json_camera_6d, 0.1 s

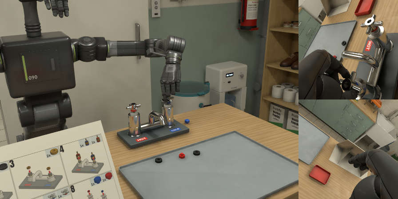R -281 -276 965, 3 94 34, 47 28 -84, 96, tips 15 -12 123, 21 106 124, 4 106 125, -13 107 122, -28 104 102. L 71 -3 1221, 4 94 35, 25 -35 90, 7, tips 14 -31 124, 16 -61 125, 6 -44 69, -10 -40 61, -21 -40 55. Camera 1402, -4 -94 -34
{"right": {"position": [-0.281, -0.276, 0.965], "rotation": [0.885, -0.186, 0.428, 0.465, 0.285, -0.838], "gripper": 0.096, "thumb": [0.015, -0.012, 0.123], "index": [0.021, 0.106, 0.124], "middle": [0.004, 0.106, 0.125], "ring": [-0.013, 0.107, 0.122], "little": [-0.028, 0.104, 0.102]}, "left": {"position": [0.071, -0.003, 1.221], "rotation": [-0.967, -0.053, 0.251, 0.253, -0.350, 0.902], "gripper": 0.007, "thumb": [0.014, -0.031, 0.124], "index": [0.016, -0.061, 0.125], "middle": [0.006, -0.044, 0.069], "ring": [-0.010, -0.040, 0.061], "little": [-0.021, -0.040, 0.055]}}

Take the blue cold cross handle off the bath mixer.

{"right": {"position": [-0.280, -0.276, 0.965], "rotation": [0.885, -0.186, 0.427, 0.465, 0.284, -0.839], "gripper": 0.096, "thumb": [0.015, -0.012, 0.123], "index": [0.021, 0.106, 0.124], "middle": [0.004, 0.106, 0.125], "ring": [-0.013, 0.107, 0.122], "little": [-0.028, 0.104, 0.102]}, "left": {"position": [0.072, -0.010, 1.217], "rotation": [-0.967, -0.051, 0.251, 0.252, -0.347, 0.903], "gripper": 0.000, "thumb": [0.020, -0.067, 0.106], "index": [0.023, -0.024, 0.104], "middle": [0.006, -0.044, 0.067], "ring": [-0.010, -0.041, 0.059], "little": [-0.021, -0.040, 0.054]}}
